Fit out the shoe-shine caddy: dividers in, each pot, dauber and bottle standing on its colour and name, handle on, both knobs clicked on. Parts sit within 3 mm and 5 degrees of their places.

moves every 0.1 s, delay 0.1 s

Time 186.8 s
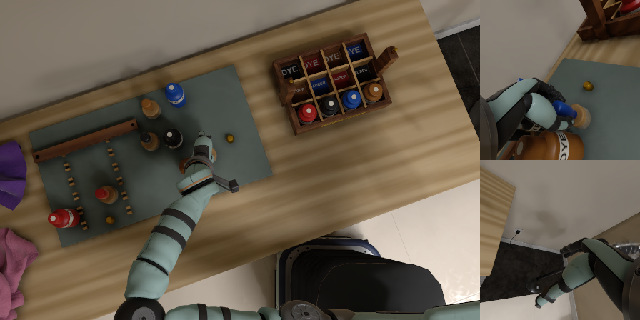C582 R696732277500600500531500595081t513490603i518589604m503590605e726700190 L486777291500600500506500400030t513481604i518440605m503438605e463701205

Lt500497500i500504500m500505500
Lt500497500i500505500
Lt500497500i500505500m500505500
Lt500497500i500505500m500505500
Lt500502500i501500500m500505500
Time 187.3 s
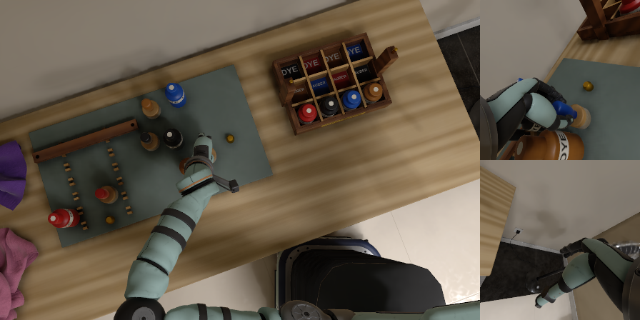C582 R696732277500600500531500595081t513490603i518589604m503590605e726700190 L486777291500600500506500400021t513479604i518445605m503444605e463701205

Li500499500m500505500
Lt500497499i500503499m500500499
Lt501491498i499506498m500500499
L500497499t500493499i500504499m500499499
L500488499t500496500i500502500
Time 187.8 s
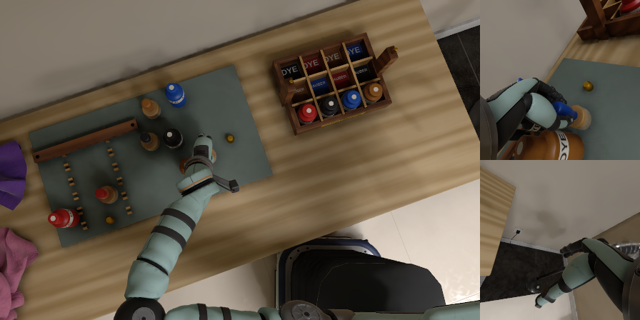C582 R696732277500600500530500595081t513490603i518589604m503590605e726700190 L486777291500600500506500400020t513478604i518447605m503445605e463701205

L500478499t500496500i500503500m500501500
L500476499t500495499
L500478499
L500486499t501494499i500505499m500503499
hold
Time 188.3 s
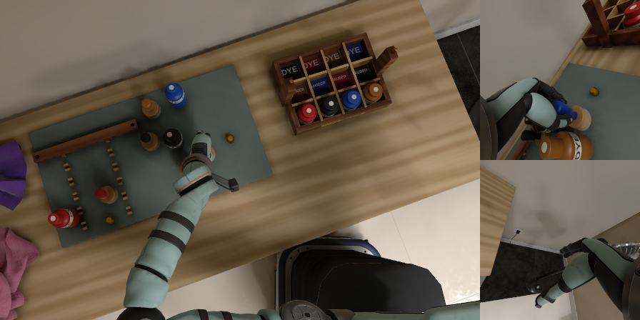C582 R696732277500600500531500595081t513490603i518589604m503590605e726700190 L485767291500600500506500400020t512478604i518446606m503445605e464696203

hold
hold
L501492499
L503486499500501500500
L511484501
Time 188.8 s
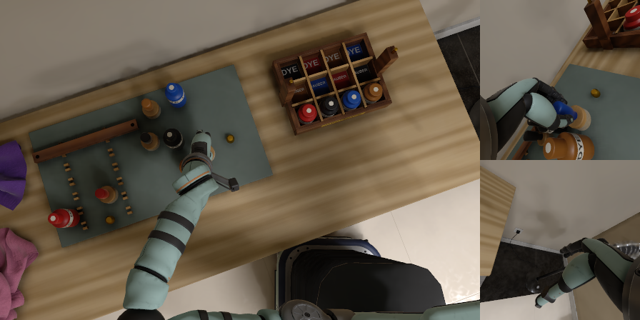C582 R696732277500600500530500595081t513490603i518589604m503590605e726700190 L486764292500600500506500400019t513478604i518447606m503446605e464695202

L522485503500502500500
L535488505500503499500
L546491507500504499500
L552492508500505499500t501493499
L553491509500506499500t501492498i499505498
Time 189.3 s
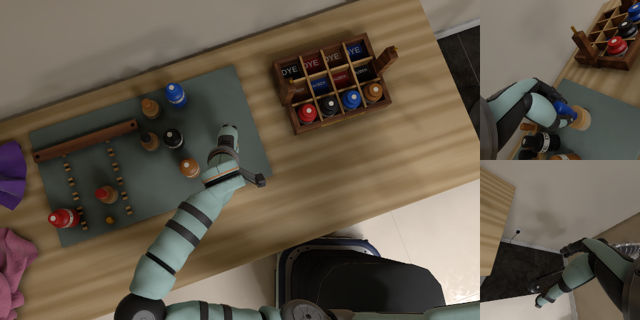C582 R696733277500600500531500595081t513490603i518589604m503590605e726700190 L506759295501600500500500400019t513478604i518447606m503446605e463704211

L553491510501506500500t501491498i499506498e507528543
L553491512501507500500e512525546
L552491515500507499500e518522548
L550492519500507499500
L548490524501507499500
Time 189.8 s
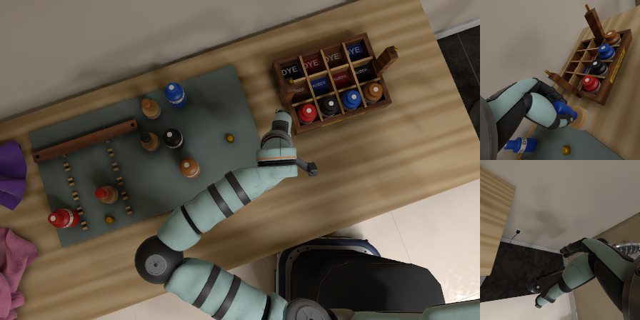C582 R696732277500600500531500595081t513490603i518589604m503590605e726700190 L535755304501600500487500401019t513478604i518447605m503446605e471717236

L544491528501507499500
L537491535501506499500
L531492542501506499500
L524493545501506499500
L519496545501505499500
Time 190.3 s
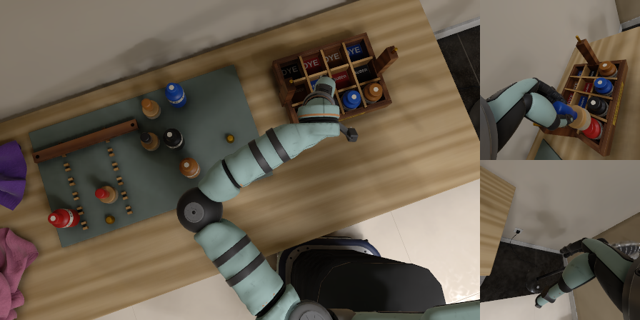C582 R696733277500600500531500595081t513490603i518589604m503590605e726700190 L555751325502600500475500403019t513478604i518447605m503446605e490722258

L513505536502503499500
L508513526502502499500
L503516514
L499517505501501499500
L497518500
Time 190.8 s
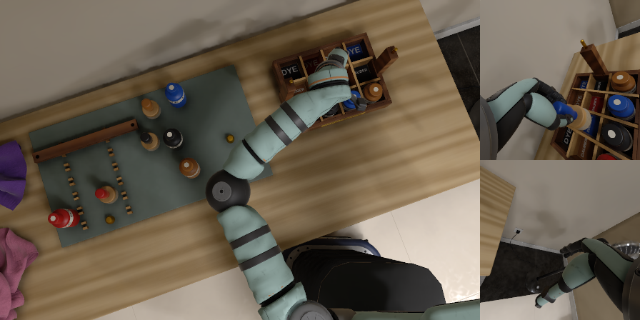C582 R696733277500600500530500595081t513490603i518589604m503590605e726700189 L561757337503600500471501404019t513478604i518447605m503446605e500727263

L498516499501500500500
L498509499
L499502499
hold
hold
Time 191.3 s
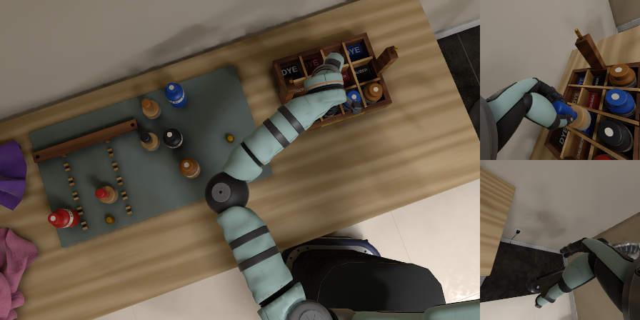C582 R696733277500600500531500595081t513490603i518589604m503590605e726700189 L560762337503600501470502404019t513478604i518447605m503446605e499730263

hold
hold
L498498499
L497498499
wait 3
L500503498t500492498m501502500
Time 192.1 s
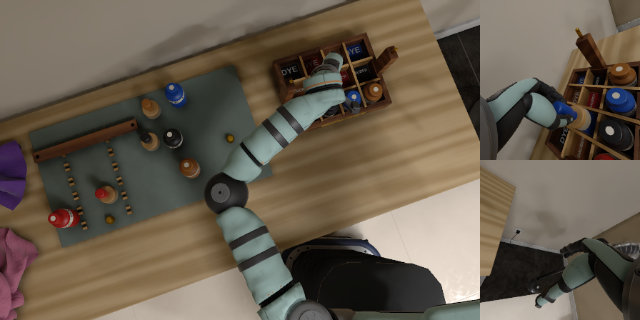C582 R696733277500600500530500595081t513490603i518589604m503590605e726700189 L560762337503600501470502404019t513478604i518447605m503446605e499730263

L500509498500500501500
L500513499
L500515499500500501500
L499519499
L499521499
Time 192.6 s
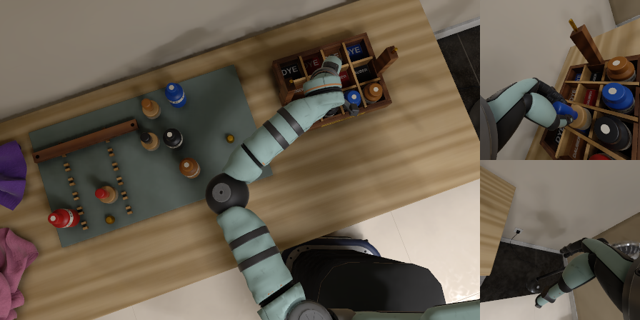C582 R696733277500600500531500595081t513490603i518589604m503590605e726700189 L560769337502600501470501404019t512478604i518447605m504446606e499734262

L499516499
L499510498t501494499i500505499
L500505498t500498500i500502500m500501500
Lt500501500i500499500m500499500
Lt500501500i500498500m500498500
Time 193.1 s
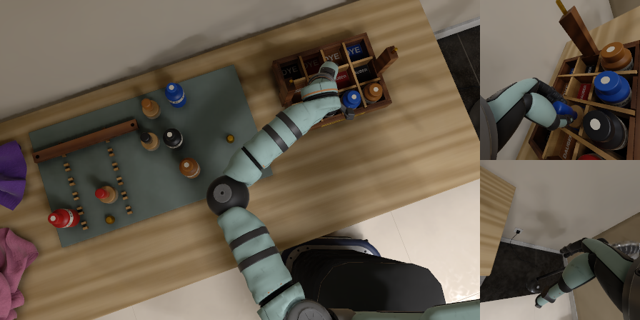C582 R696733277500600500530500595081t513490603i518589604m503590605e726700189 L560776337502600501470501404020t512479605i518447606m504445606e500737262

Lt500502500i500498500m500498500
Lt500502500i500497500m500497500
L499498499t500505500i500493500m500494500
Lt500505500i500492500m500493500
hold
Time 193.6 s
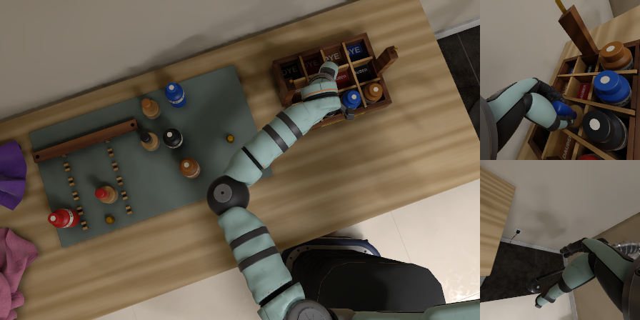C582 R696733277500600500530500595081t513490603i518589604m503590605e726700189 L560777337502600501470501404029t512482605i518441606m504440606e500737262

hold
hold
Lt501500500
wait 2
L499488499
L499477499
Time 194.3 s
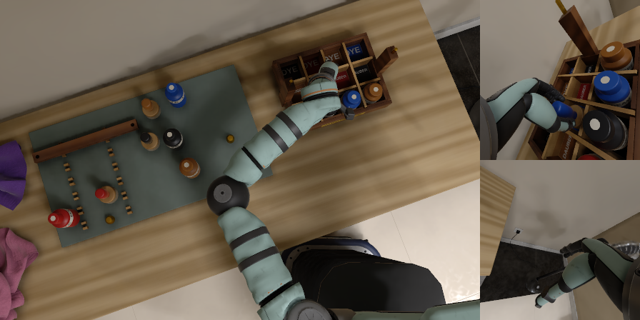C582 R696733277500600500530500595081t513490603i518589604m503590605e726700189 L560775337501600501470501404036t513485605i518437606m504436606e499736262

L500469499
L500467498
L499472499
L498478499500499500500
L497475498500497500500
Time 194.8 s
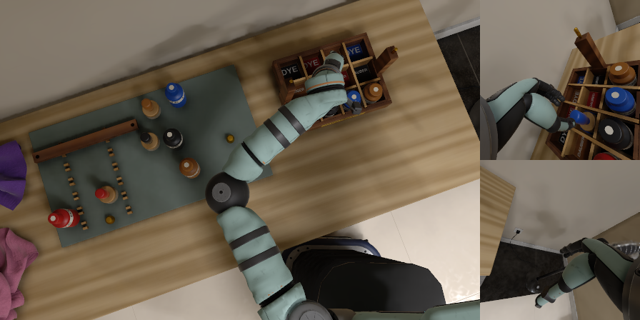C582 R696733277500600500531500595081t513490603i518589604m503590605e726700189 L560760337502600501471501404036t513485605i518437606m504436606e499729263

L494468496500495500500t500501500i500499500m500499500
L486462492500492500500
L477459487500490500500
L468467483500489500500
L464478481500489500500
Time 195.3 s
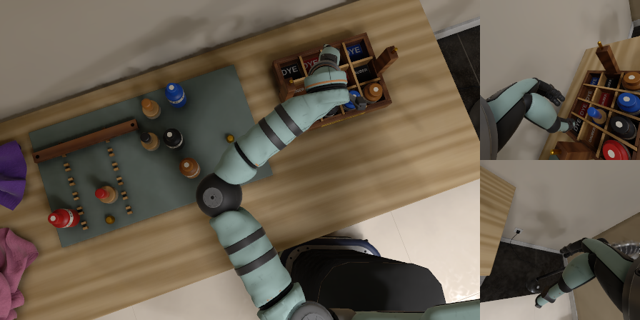C582 R696733277500600500530500595081t513490603i518589604m503590605e726700189 L550742332501600502486502401038t513486605i518436606m504435606e493718260

L469488483499491500500
L476495487499494500500
L478498489499494500500
L476498487499492500500
L467498483500489500500
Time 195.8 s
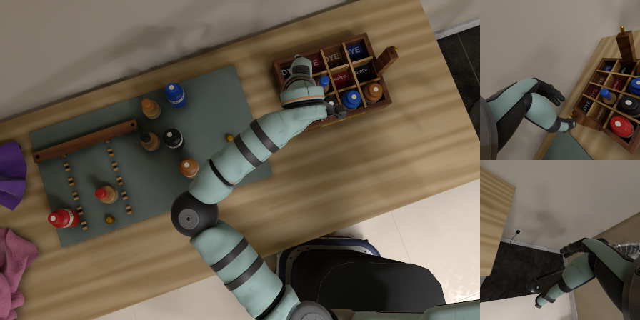C582 R696733277500600500530500595081t513490603i518589604m503590605e726700189 L536739325502600501501501400038t513486605i518436606m504435606e483714251

L459499478500487500500
L454501475499485500500
L452502475499483500500
L453503476499482500500
L454504476499482500500
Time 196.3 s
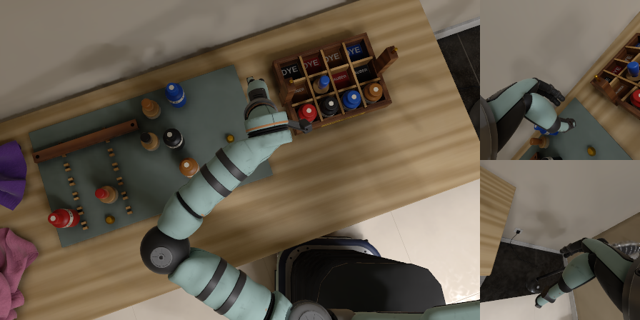C582 R696732277500600500530500595081t513490603i518589604m503590605e726700189 L511740312502600501531501405038t513486605i518436606m504435606e470708232

L455505476499483500500
L455506477499483501500
L455507477500482501500
L456508476500482500500
L456509476499483500500
